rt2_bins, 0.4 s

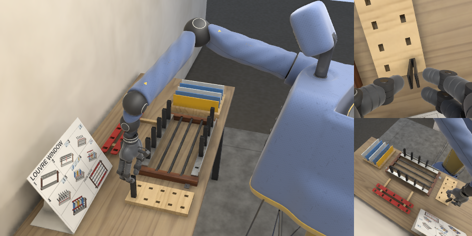R 606 341 149, 0 0 -100, -12 99 0, 25, tips 0 -24 176, 15 23 178, -15 23 178. Base. Camera -242 1155 1213, 51 -66 -55, -78 -62 3

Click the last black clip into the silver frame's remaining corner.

0 128 128 109 128 128 128 233 128 131 128 128 124 128 128 124 128 128 128 128
